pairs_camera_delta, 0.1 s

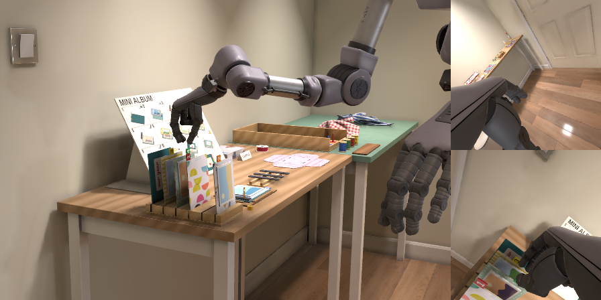R -99 -29 1462, -9 97 22, -89 -18 42, 10, tips 15 34 124, 22 60 125, 5 59 125, -11 40 66, -27 37 60. L 239 72 691, -1 98 19, 88 -8 47, 96, tips 15 12 123, 26 -105 124, 5 -106 125, -16 -106 122, -40 -102 103. Base. Camera 439, 1 -98 -19

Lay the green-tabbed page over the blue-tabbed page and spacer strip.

R: position x=+0 y=+8 z=+2 grip=+1 thumb thumb_x=+0 thumb_y=+0 thumb_z=+0 index index_x=+0 index_y=+0 index_z=+0 middle middle_x=+0 middle_y=+0 middle_z=+0 ring ring_x=+0 ring_y=+0 ring_z=+0 little little_x=+0 little_y=+1 little_z=+0 | base forward=+0 left=+0 turn_left=+0.0
